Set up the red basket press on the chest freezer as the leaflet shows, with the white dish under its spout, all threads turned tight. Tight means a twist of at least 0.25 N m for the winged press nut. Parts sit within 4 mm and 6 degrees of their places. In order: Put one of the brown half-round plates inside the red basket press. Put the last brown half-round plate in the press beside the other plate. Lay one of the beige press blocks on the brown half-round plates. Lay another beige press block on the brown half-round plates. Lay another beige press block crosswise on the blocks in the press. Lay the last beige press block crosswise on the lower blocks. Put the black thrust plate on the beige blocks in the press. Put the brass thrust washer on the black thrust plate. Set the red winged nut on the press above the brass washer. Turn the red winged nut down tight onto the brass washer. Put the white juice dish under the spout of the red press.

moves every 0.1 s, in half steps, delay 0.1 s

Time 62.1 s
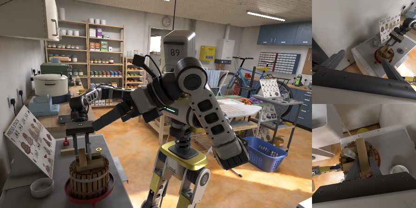C516 R428612422523582447409500459032e421569523 L471548356422560517534518592110e554571369

R477470550500514500500
R463486570500528500500
R455514583500540500500
R454540587500548500500e514502597
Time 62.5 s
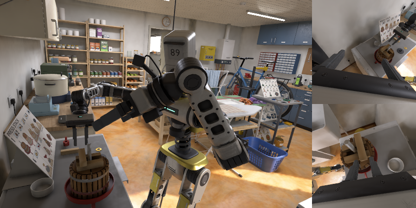C516 R421607434515582444404500473032e422568539 L471548356422559517534518592110e554571369

R454552587500552500500
R454552587500554498500
R452552588502554498500
R452552590502552500515
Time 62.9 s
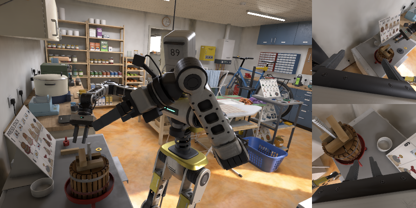C516 R411618453493581442401500513032e427571558 L471548356422559517534518592110e554571369

R452554592502552500500
R452552592500552500500
R454554591500552500500
R454552591500554500500
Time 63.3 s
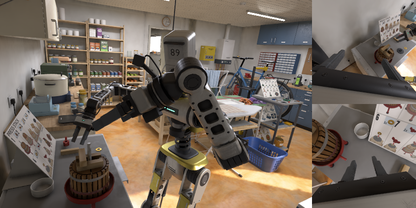C516 R401629473471581450413500550047e435575571 L471548356422559517534518592110e554571369

R455552593500554500500
R455552593502552500500
R456550589502550500500
R459546582500546500500
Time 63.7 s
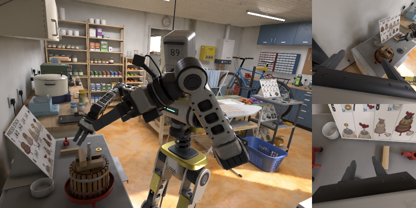C516 R391640493454582465439500580047e441577579 L471548356422559517534518592110e554571369

R471536565500534500500
R480524545500520500500
R491512521500510500500
hold
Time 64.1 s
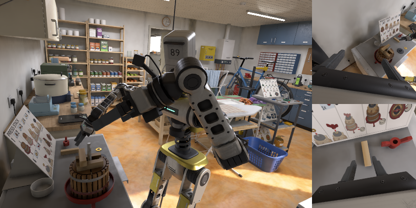C516 R386647506447582476458500591047e443577581 L471548356422560517534518592110e554571369

R500500500
hold
R498502500
R496514499
R493528495
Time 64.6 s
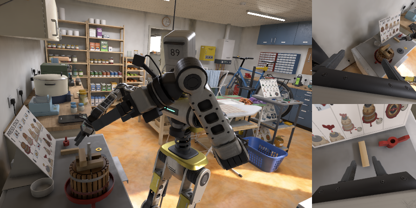C516 R385648506447582476459500591047e442578580 L471548356422560517534518592110e554571369

R489538493
R487542494500500498492
R491538495e481502480
R494526497500500500500e488498486
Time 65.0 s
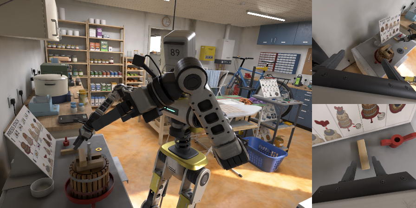C516 R383656505448582476459500591039e439579576 L471548356422560517534518592110e554571369

R496510499
hold
hold
R500500500500500500476
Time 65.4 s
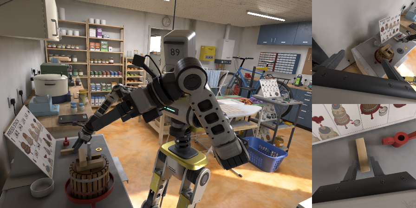C516 R383659505448582476459500591039e438579575 L471548356422560517534518592110e554571369

hold
R500500500
hold
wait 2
R500480500
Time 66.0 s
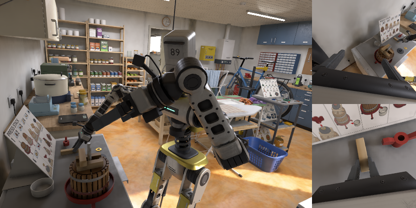C516 R383659505448582476459500591024e438579575 L471548356422560517534518592110e554571369

R502458498500498500500
R510434486500490500500
R518422471500480500500
R530424455500470500500
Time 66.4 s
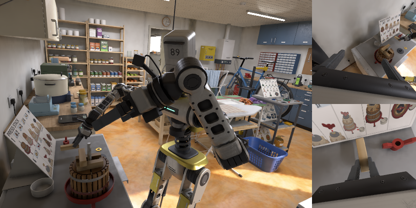C516 R385646502450582472452500588024e441577579 L471548356422560517534518592110e554571369

R539434444500464500500
R542438438500462500500
R543438435500462500500
R544438437500462500500
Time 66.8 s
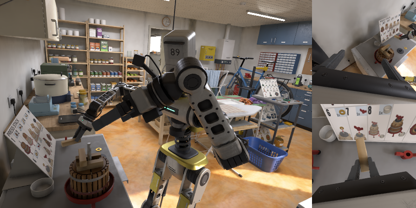C516 R393632489459582460430500571024e440576578 L471548356422560517534518592110e554571369

R544438439500462500500
R544438439498462500500
R544438439498462500500
R544438439500462500500e477478465
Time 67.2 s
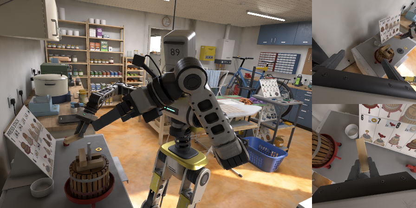C516 R403618475472582450412500548024e436574573 L471548356422560517534518592110e554571369

R546438439500462500500e474476459
R546438439500462500500e476472459
R546440441500462500500e475476451
R544440439500462500500e477474451
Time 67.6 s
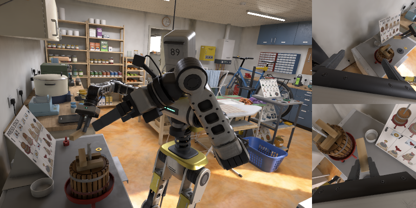C516 R413605462488582444402500521024e430568564 L471548356422560517534518592110e554571369

R548446439500462500500e476478441
R551450434498464500500e479474436
R553458432498464500500e480476432
R555468430500462500500e482482428
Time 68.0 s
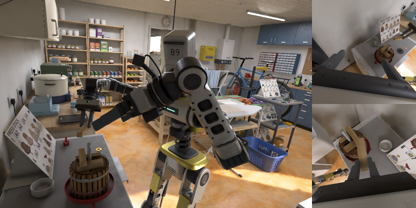C516 R423594448504582443400500493024e425562550 L471548356422560517534518592110e554571369

R556478427500462500500e485484419
R556488425500464500500e489490419
R553496430498466500500e493496422
R543502446498474500500e497498438
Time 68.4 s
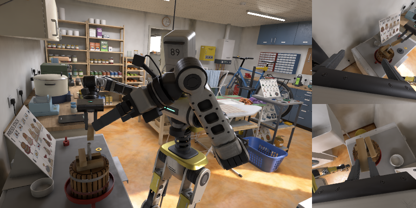C516 R435591432519582446406500466024e423560532 L471548356422560517534518592110e554571369

R529504462500486498500
R515504480500494500500
hold
hold
